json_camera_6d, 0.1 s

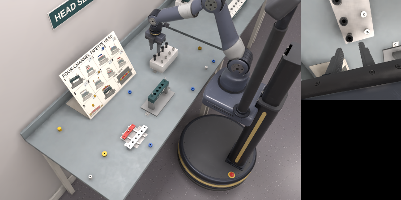R 27 -303 1627, -1 60 80, 84 44 -33, 36. Base. Camera 1262, 1 -61 -79
{"arm": {"position": [0.027, -0.303, 1.627], "rotation": [0.549, -0.664, 0.508, 0.836, 0.442, -0.327], "gripper": 0.036}, "base": [0.000, 0.000, 0.000]}

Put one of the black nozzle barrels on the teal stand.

{"arm": {"position": [0.027, -0.301, 1.632], "rotation": [0.549, -0.664, 0.508, 0.836, 0.442, -0.327], "gripper": 0.036}, "base": [0.000, 0.000, 0.000]}
